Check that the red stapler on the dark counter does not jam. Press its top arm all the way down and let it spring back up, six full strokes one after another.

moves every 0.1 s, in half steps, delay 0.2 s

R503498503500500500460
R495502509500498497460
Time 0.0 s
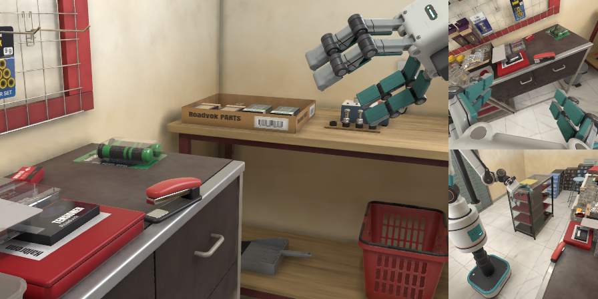C515 R535521395426558535564543564120e640396403

R483510520501494493460
R468522534503492487460
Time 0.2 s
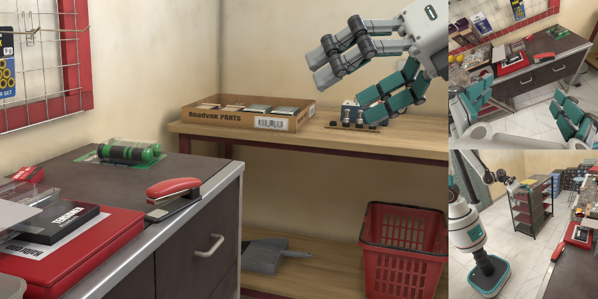C515 R535521395427558535564543564119e640396403

R457530544506488481460
R447538552507486477460
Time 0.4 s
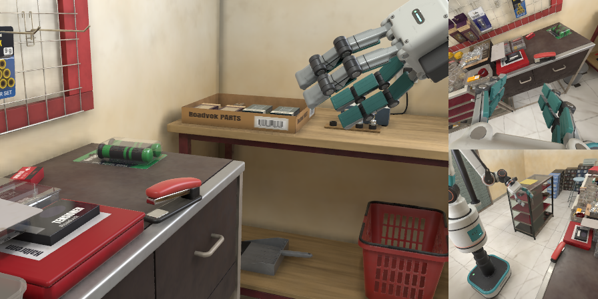C515 R532523398428561533564540566077e639397403

R442540558507484477460
R439542561505482475471
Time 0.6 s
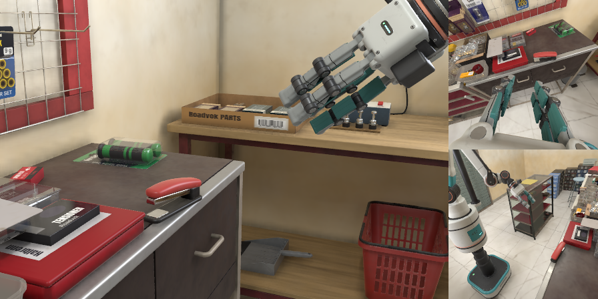C515 R526527403431566531564533570033e634398404

R439542561507482474500
R439542561507484474500
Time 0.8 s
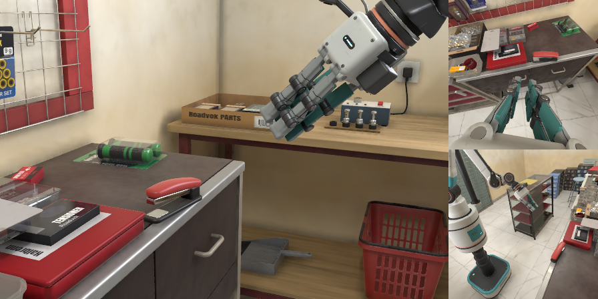C515 R519532409436571529561525575007e628400406

R439542561508484475500
R439542561508484475500
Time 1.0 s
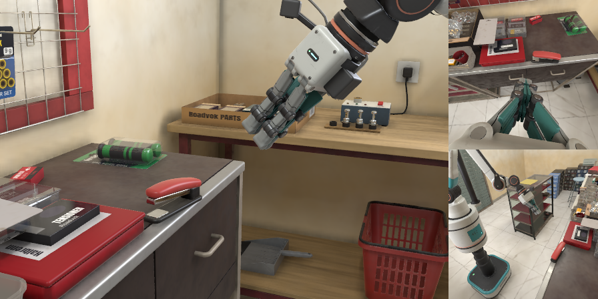C515 R512537416442577526558517579000e621403409

R439542561505486478500
R443538557504490483500
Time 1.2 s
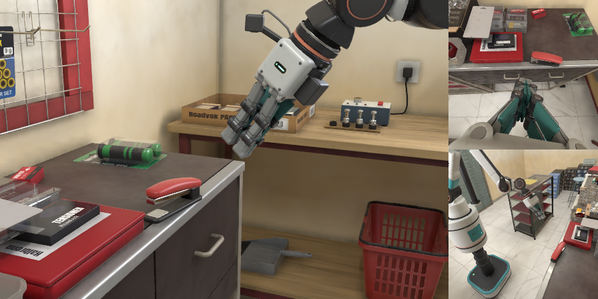C515 R507541421446580525556512582000e614407412

R450534552505492488500
R460526540502494494500
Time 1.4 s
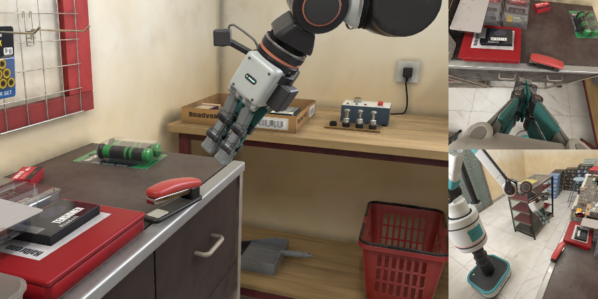C515 R498548430453585524551504586000e607412415

R472518529
R486508517
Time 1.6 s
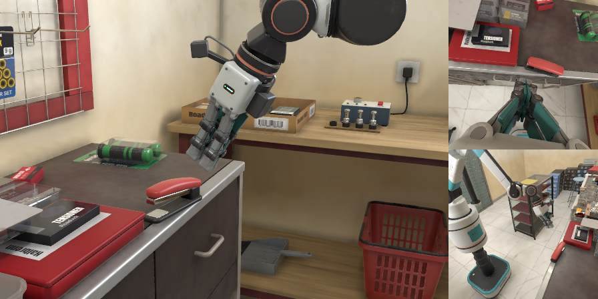C515 R492552435456587524549500587000e601416418

R496500507
hold
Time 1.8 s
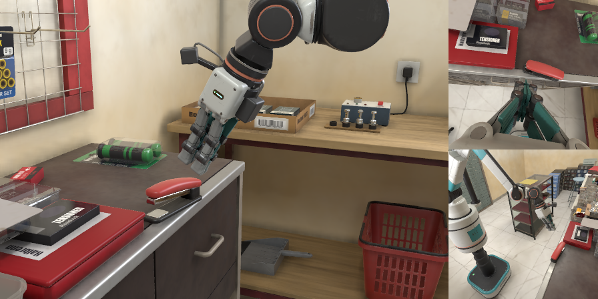C515 R490554437457587524548500588000e598419419

hold
hold
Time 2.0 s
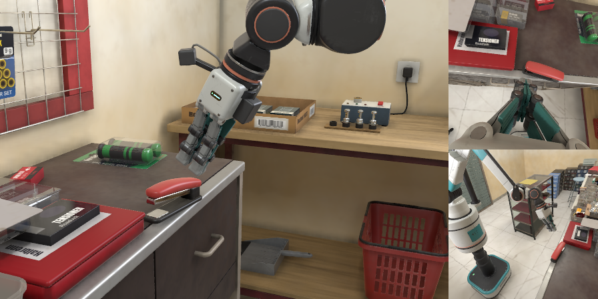C515 R489554438456587524548500588000e597420420

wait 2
R506494502
hold
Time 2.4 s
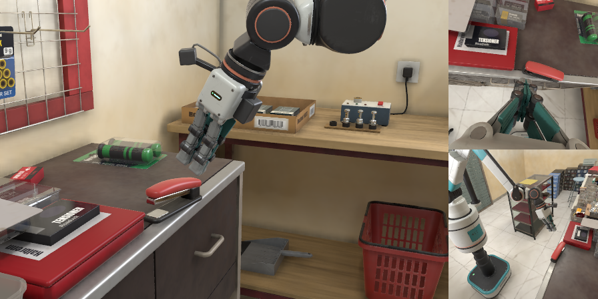C515 R489554438456587524548500588000e597420420

hold
R502496501
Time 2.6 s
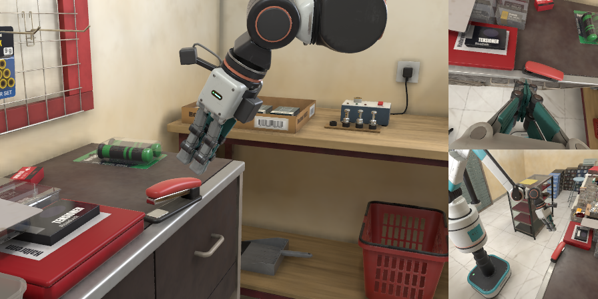C515 R489554438456587524548500588000e598420420

hold
R499498504
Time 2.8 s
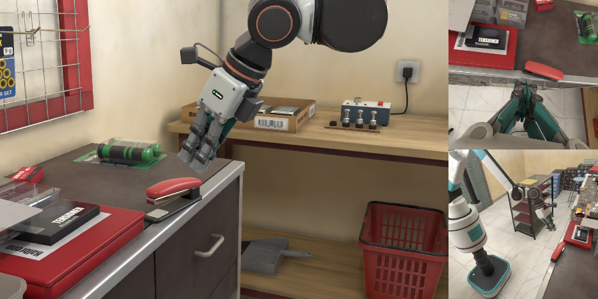C515 R489554438456587524548500588000e598419420

R487500515
R472502529500502500500
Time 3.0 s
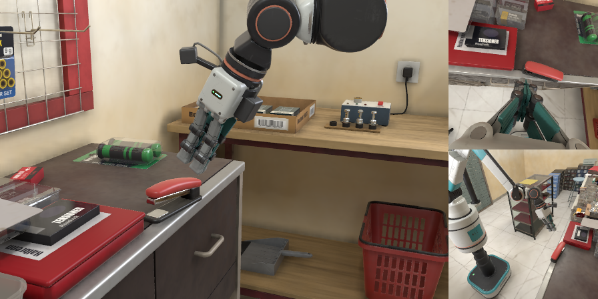C515 R489554438456587524548500588000e598419420

R458506543
R448512551
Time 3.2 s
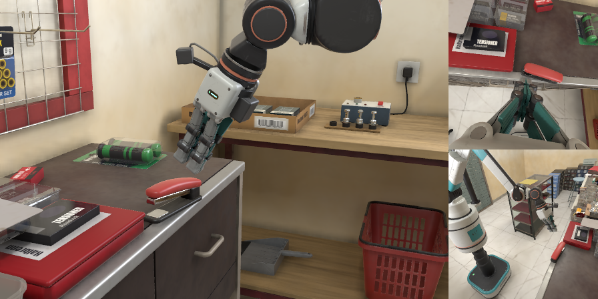C515 R487554440456587524548500587000e597420420

R445518555
R448522551
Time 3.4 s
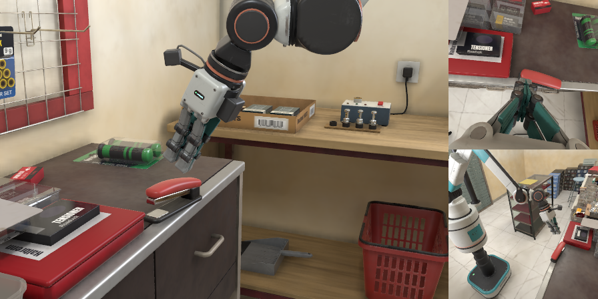C515 R481555445457587524549500587000e594423422

R463526537
R478530523
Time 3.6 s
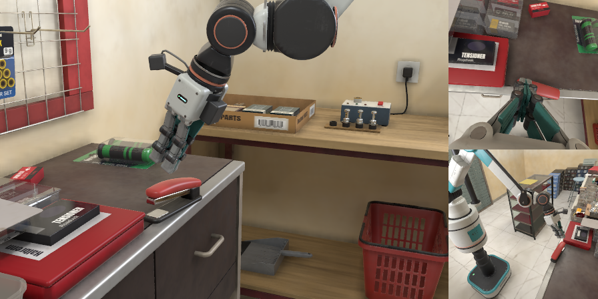C515 R475558451457587524549500587000e590428425

R492530512
R500528506
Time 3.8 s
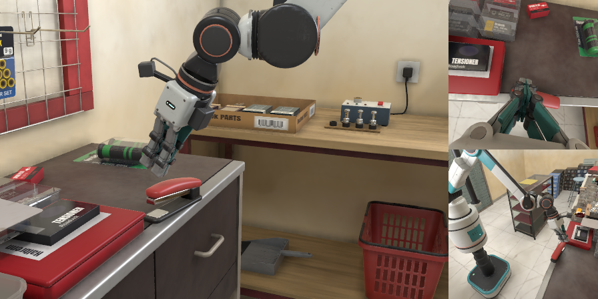C515 R471561454457587524549500587000e587432427

R503524503
R504524501
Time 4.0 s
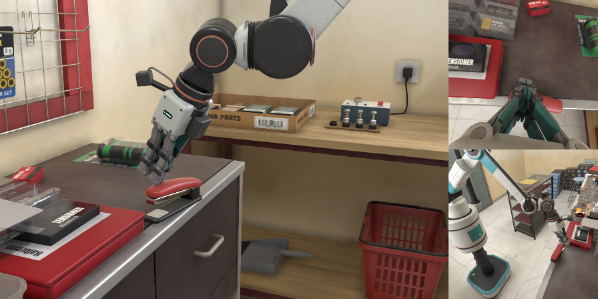C515 R470565456457587524549500587000e585435428

R503522503
R503516503
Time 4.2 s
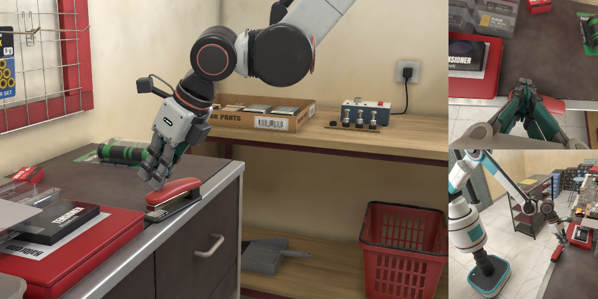C515 R470568455456587524549500587000e583437429

R503516503
hold
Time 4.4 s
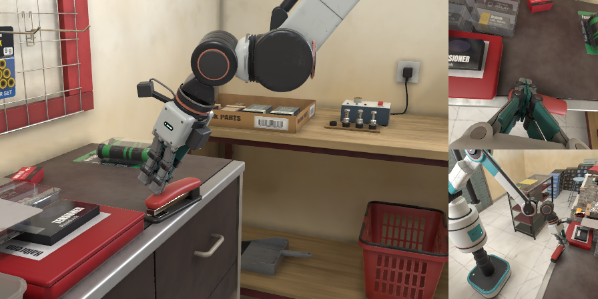C515 R470569455456586524549500587000e582438429

hold
R503496503
R503476503
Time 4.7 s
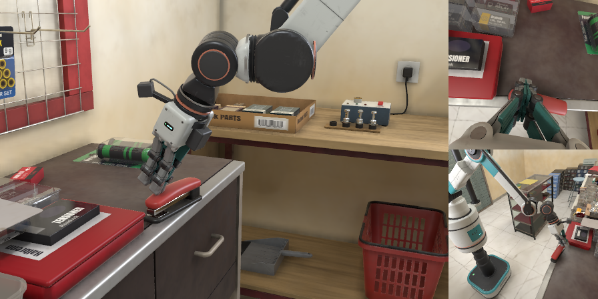C515 R470569455456586524549500587000e582439429

R503462503
R504464501
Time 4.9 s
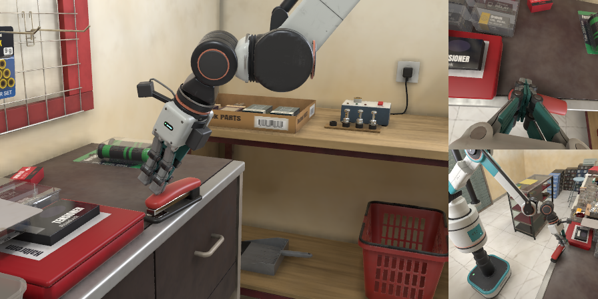C515 R470569455456587524549500587000e583438429

R503490500
R502518501
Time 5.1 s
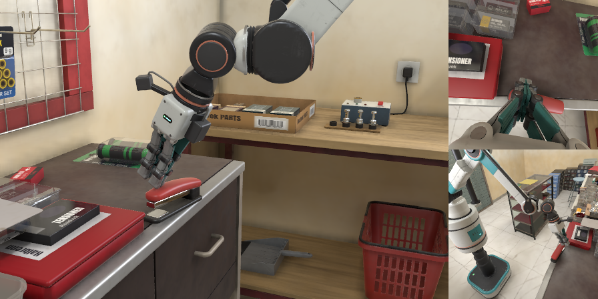C515 R470565456457587524549500587000e584436428

R502532501
R503532503
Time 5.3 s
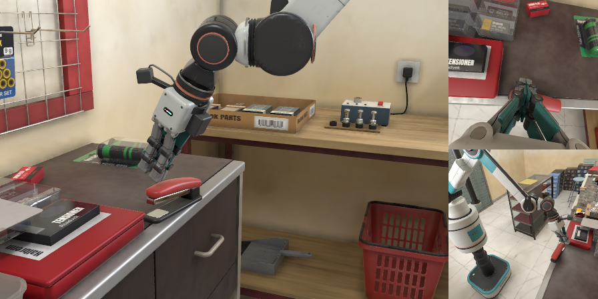C515 R470564456457587524549500587000e585435428

R503520503
R505506504
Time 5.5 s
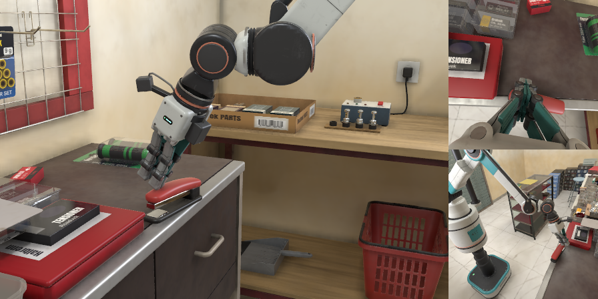C515 R470568455456587524549500587000e583438429

R505492504
R505476504
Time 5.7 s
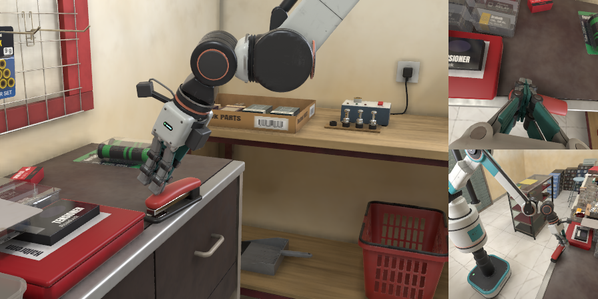C515 R470569455456586524549500587000e582439429

R503464503
R503466500
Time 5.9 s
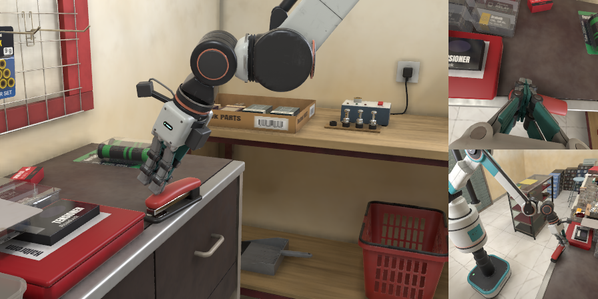C515 R470569455456587524549500587000e583438429

R503490500
R502518501
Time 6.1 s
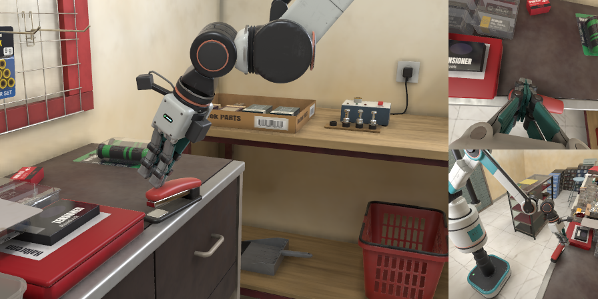C515 R470566456457587524549500587000e584436429

R502532501
R503532503
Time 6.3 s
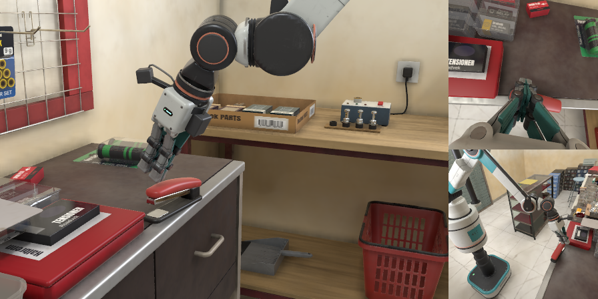C515 R470563455457587524549500587000e585435428

R505520504
R505506504
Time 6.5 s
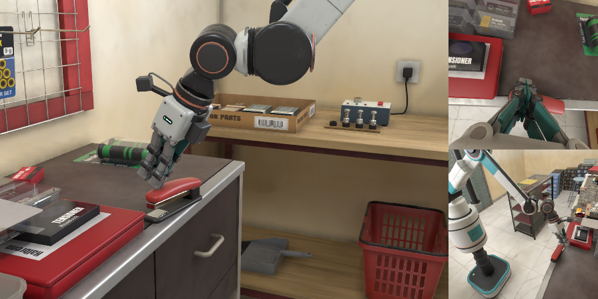C515 R470568455456587524549500587000e583438428

R505492504
R505476504
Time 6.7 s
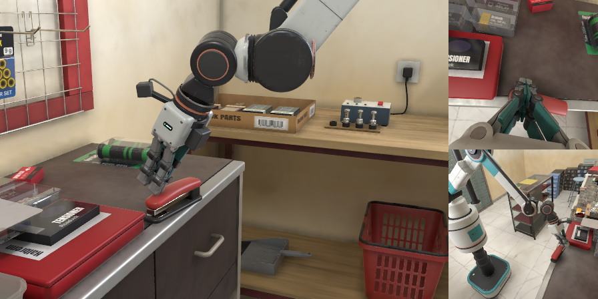C515 R470569455456586524549500587000e582439429

R505464504
R504466501
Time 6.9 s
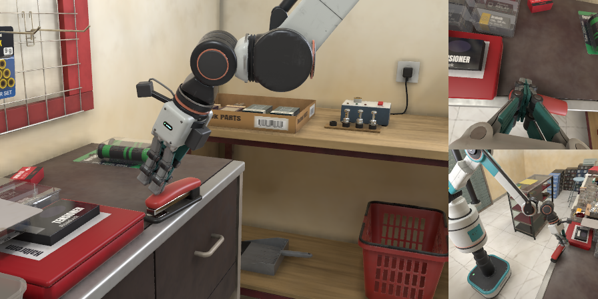C515 R470569455456587524549500587000e583438429

R503490500
R502518501
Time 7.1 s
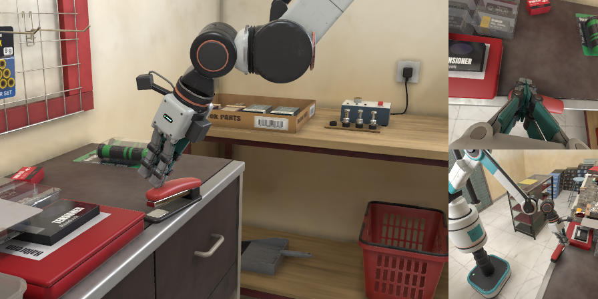C515 R470565456457587524549500587000e584436429

R502532501
R502532501
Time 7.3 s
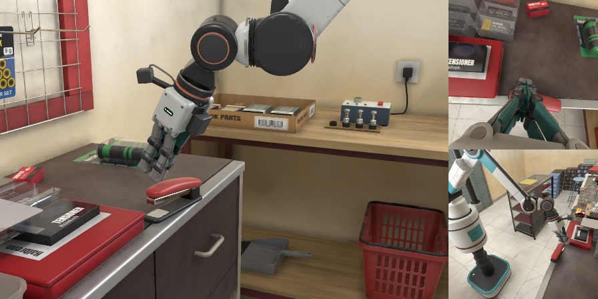C515 R470564456457587524549500587000e585435428

R503520503
R505506504
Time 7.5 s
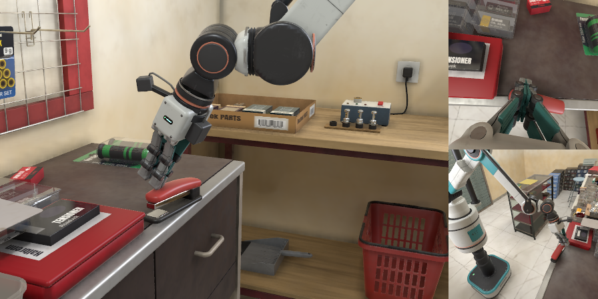C515 R470567456456587524549500587000e583437429

R505492504
R505476504
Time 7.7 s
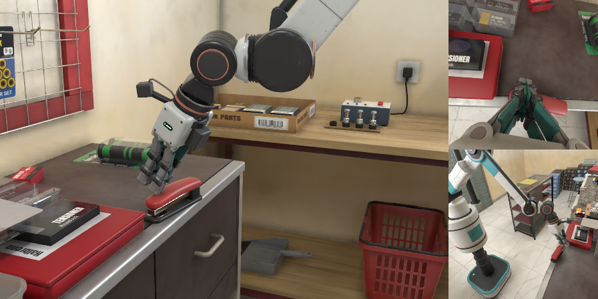C515 R470569455456586524549500587000e582439429

R503464503
R502466501
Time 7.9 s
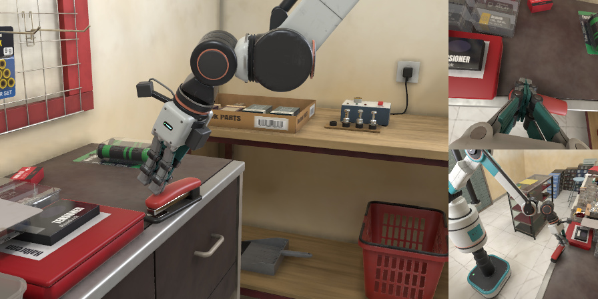C515 R470569455456587524549500587000e583438429

R503490500
R503518500
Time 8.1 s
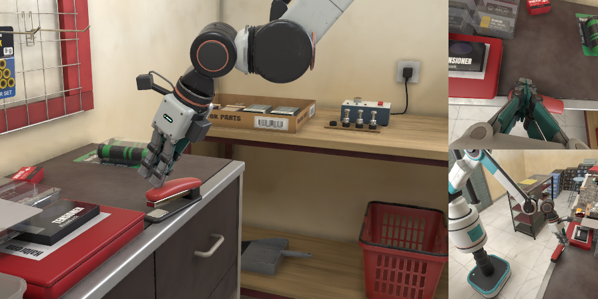C515 R470565456457587524549500587000e584436428

R502532501
R503532503
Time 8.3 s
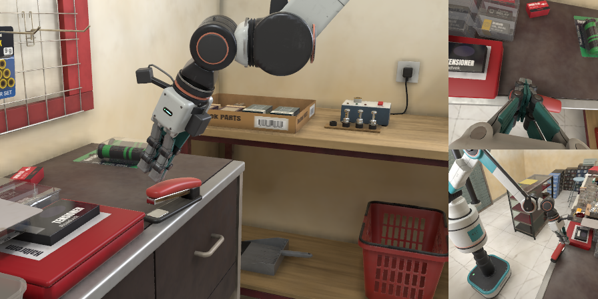C515 R470564456457587524549500587000e585435428

R505520504
R505506504
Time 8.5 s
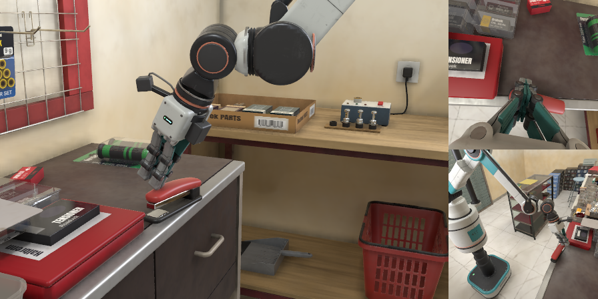C515 R470568455456587524549500587000e583438428

R505492504
R505476504
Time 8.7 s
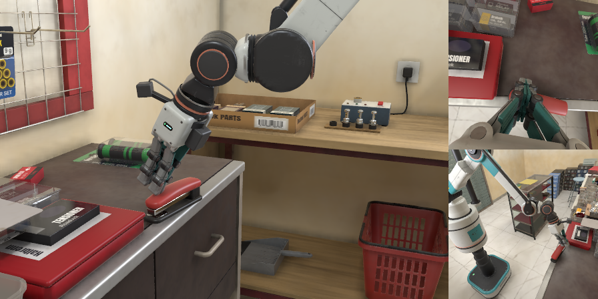C515 R470569455456586524549500587000e582439429

R505464504
R503466503
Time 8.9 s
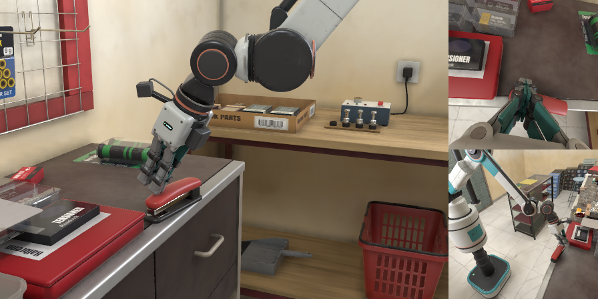C515 R470569455456587524549500587000e583438429

R502490501
R502518501
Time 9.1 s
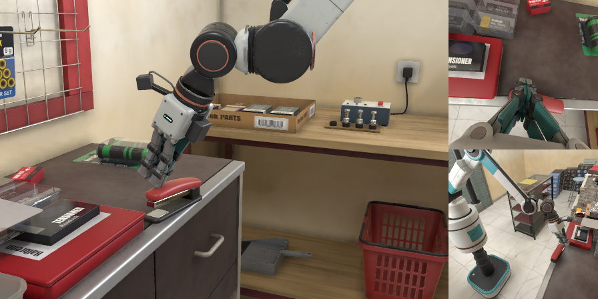C515 R470566456457587524549500587000e584436428

R502532501
R503532500
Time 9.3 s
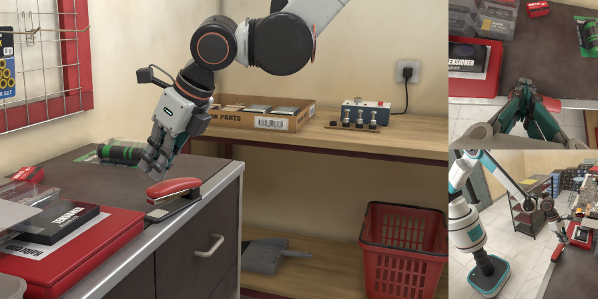C515 R470564456457587524549500587000e585435428

R504520501
hold
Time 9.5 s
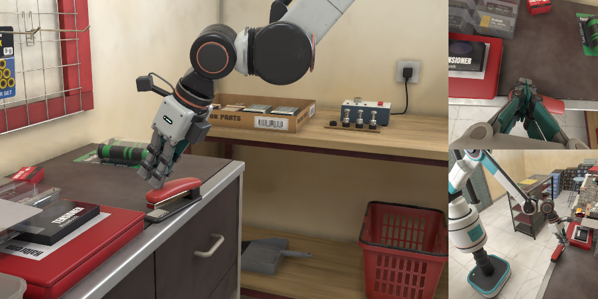C515 R470567456456587524549500587000e583438429

hold
hold
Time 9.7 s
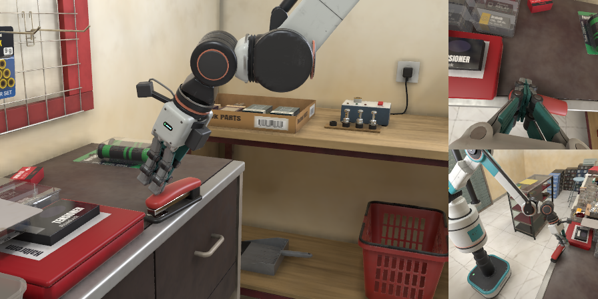C515 R470569455456586524549500587000e582439429

R505492504
R505474504
